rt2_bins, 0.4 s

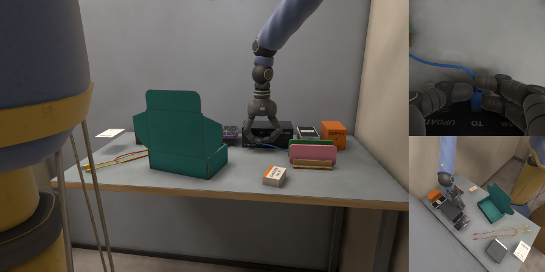R 398 -785 36, -1 1 -100, 54 84 0, 6, tips 0 -17 158, 15 6 160, -15 16 159. Base. Camera -478 -249 400, 90 -31 -31, -34 -94 -5

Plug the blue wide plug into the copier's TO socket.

0 130 127 128 128 128 128 255 128 128 128 128 128 128 128 128 128 128 128 128
